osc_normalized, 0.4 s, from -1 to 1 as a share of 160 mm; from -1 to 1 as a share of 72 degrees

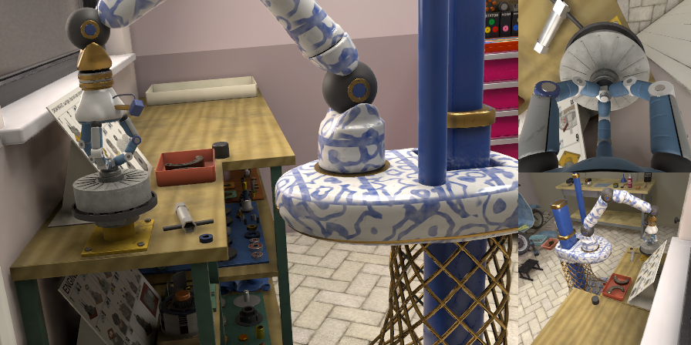R 543 118 945, 0 0 -100, 91 41 -1, 14, tips 0 -15 132, 13 8 132, -13 7 132. Camera 325 1209 1225, -5 -96 -28, -99 8 -7

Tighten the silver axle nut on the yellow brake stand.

[0.000, 0.002, -0.001, -0.001, -0.002, -0.715, 1.00, 0.000, 0.000, 0.000, 0.004, -0.008, -0.004, 0.002, -0.001, -0.007]
